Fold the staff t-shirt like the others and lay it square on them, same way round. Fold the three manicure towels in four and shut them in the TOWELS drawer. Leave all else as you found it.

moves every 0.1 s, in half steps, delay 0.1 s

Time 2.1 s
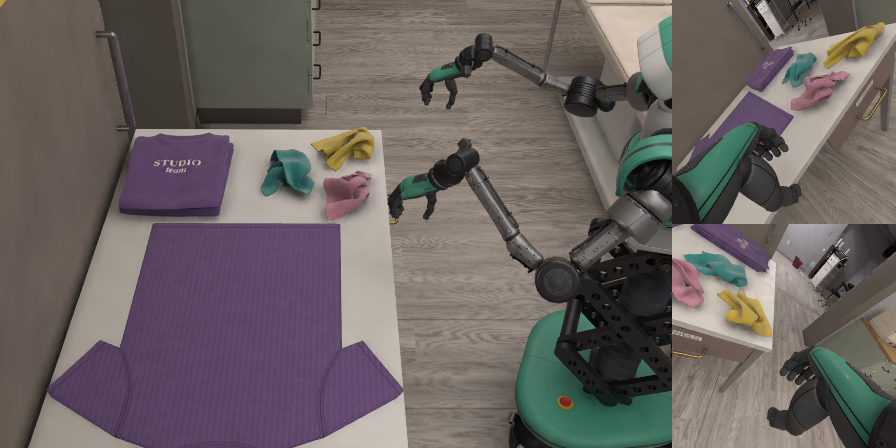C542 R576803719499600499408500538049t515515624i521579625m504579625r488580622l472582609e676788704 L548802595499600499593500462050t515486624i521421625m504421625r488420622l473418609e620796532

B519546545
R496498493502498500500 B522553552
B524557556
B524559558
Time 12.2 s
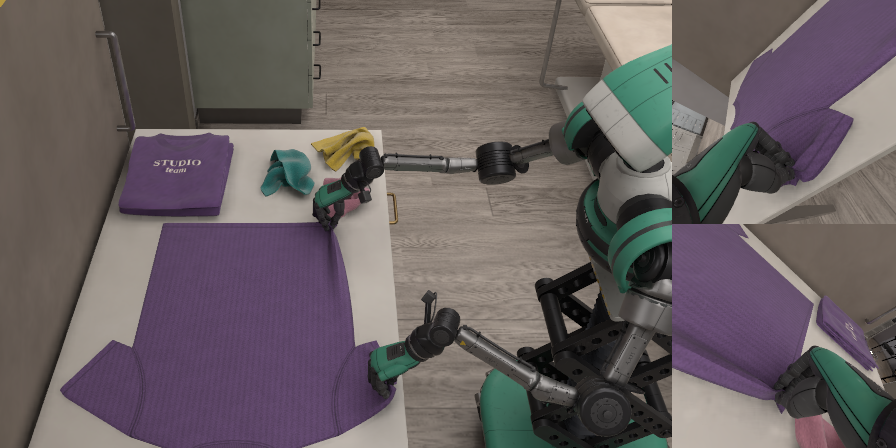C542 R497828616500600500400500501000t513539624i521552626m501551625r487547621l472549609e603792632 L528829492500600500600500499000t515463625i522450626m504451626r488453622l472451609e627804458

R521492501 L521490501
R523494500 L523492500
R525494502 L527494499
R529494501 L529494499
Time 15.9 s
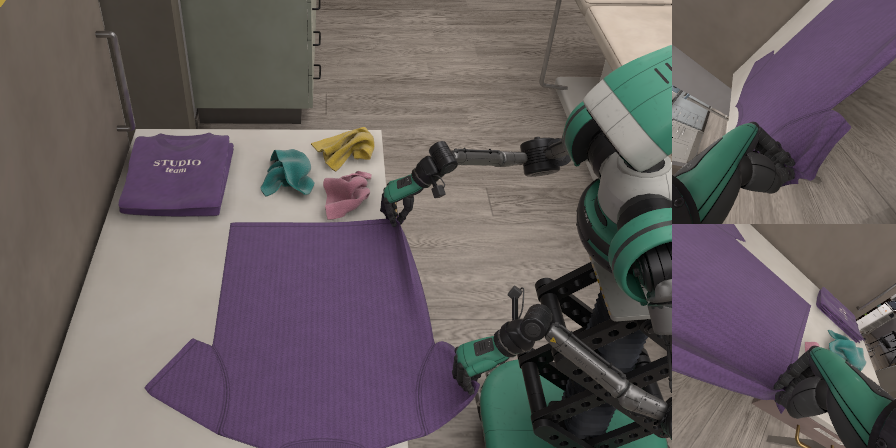C542 R541826616500600500400500501000t513539624i521552626m501551625r487547621l472549609e638803652 L571825491500600500600500499000t515462625i522450626m504451626r488453622l472451609e664800446

R487490499500500492500 L484462500499498496500
R485492500500500492500 L482460501499500496500
R485492500500498492500 L482460501501500496500
R488492501500498492500 L480460501501500496500
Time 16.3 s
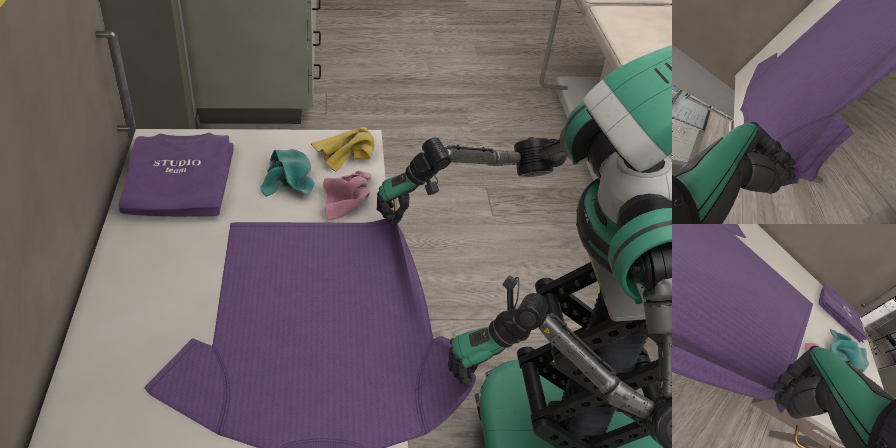C542 R539824616506600500400506501000t513539624i521552626m501551625r487547621l472549609e632802651 L568818491502600500600498500000t515463625i522450626m504451626r488453622l472451609e656800445

R487492499500500492500 L477462500501500496500
R485492500500500492500 L475466500501500496500
R485494500500500492500 L473466501499500496500
R485494500500500492500 L471466501499500494500
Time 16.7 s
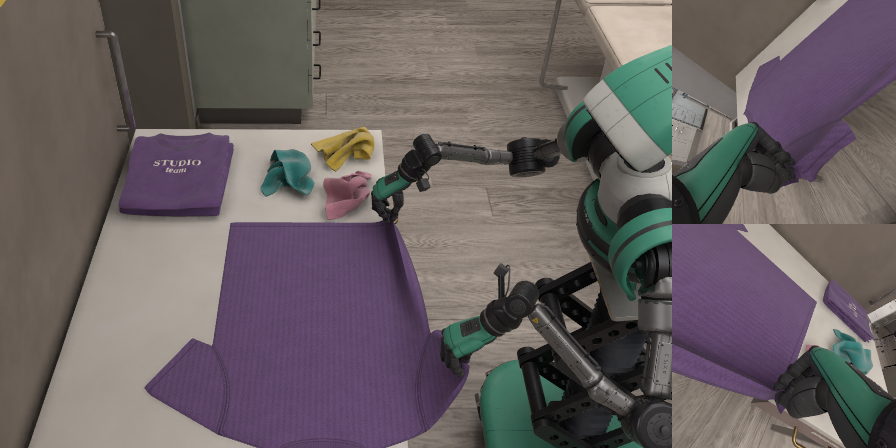C542 R536822616512599500401512500000t513539624i521552626m501551625r487547621l472549609e627800649 L563810491506600500600494500000t515463625i522450626m504451626r488453622l472451609e645800445

R485494500500500492500 L471466499500500494500
R485494500500500492500 L469468500501500496500
R485494500502500491500 L467470500501500496500
R485494500500500492500 L465472501501500496500
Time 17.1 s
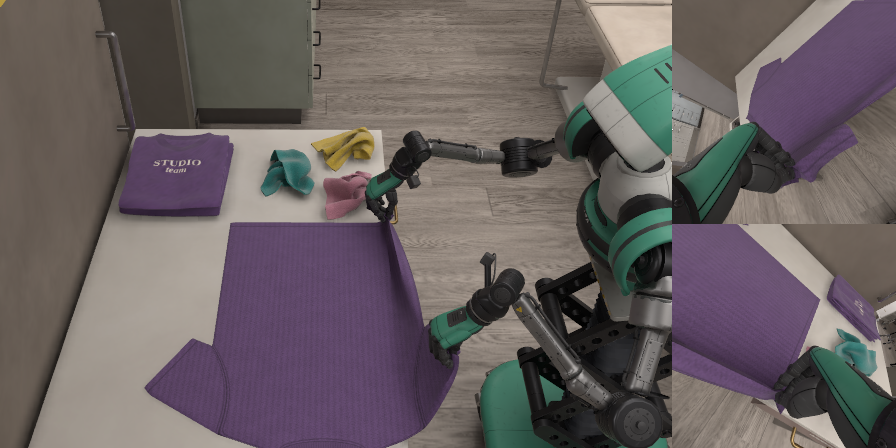C542 R533821616518598500402518500000t513539624i521552626m501551625r487547621l472549609e621799647 L557803491510600500600490500000t515463625i522450626m504451626r488453622l472451609e633798447

R485494500500500492500 L465474501501500496500
R490496501500500494500 L469478502e462480504
R494498500501500496500 L477484500500500498500e474478496
L489492499e486486495
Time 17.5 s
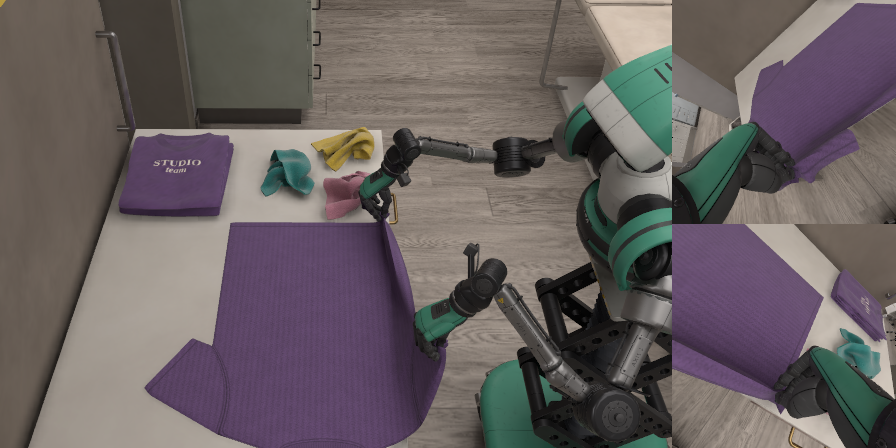C542 R530820616524597500403524501000t513539624i521551626m501551625r487547621l472549609e616797644 L550798491513599500599487500000t515463625i522450626m504451626r488453622l472451609e624794449

R498498500500500498500
R500498500
hold
hold
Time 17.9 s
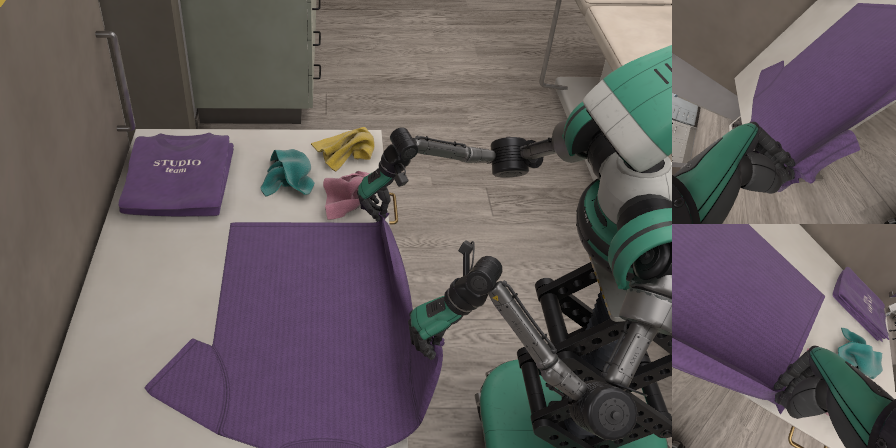C542 R530820616526597500403526501000t513539624i521551626m501551625r487547621l472549609e615796644 L548797491513599500599487500000t515463625i522450626m504451626r488453622l472451609e622793448

R502500501
R504500501 B502500500
R508500500 B504500500
R510500499 B506500500
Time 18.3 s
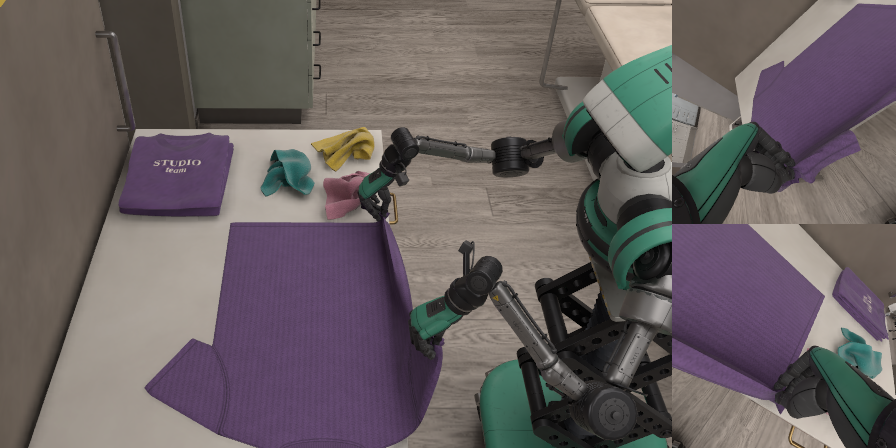C542 R530820616526597500403526501000t513539624i521551626m501551625r487547621l472549609e615796644 L548796491513599500599487500000t515463625i522450626m504451626r488453622l472451609e622793448

R513500501 L498500500 B507500500
R516500500 B509500500
R521500501 B510500500
R523500500e519500516 B511500500
